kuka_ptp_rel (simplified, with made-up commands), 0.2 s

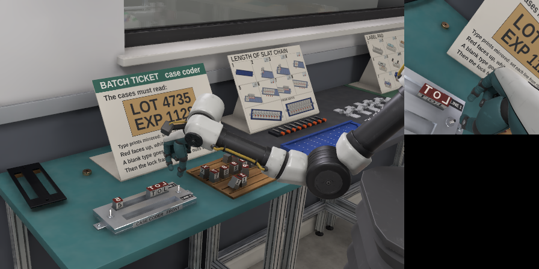R joints 29 4 79 -22 -80 40, 571 -328 78, -1 -2 -100, 74 -67 1, 13, tips 15 27 124, 16 67 126, 6 43 74, -10 40 66, -21 40 59. Torso joints 447. Base. Camera 335 744 637, 14 -91 -38, -98 -17 5

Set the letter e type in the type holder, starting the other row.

PTP_REL {A1 -3.87, A2 4.35, A3 5.27, A4 2.32, A5 -2.41, A6 -2.94}
GRIP(13.6)
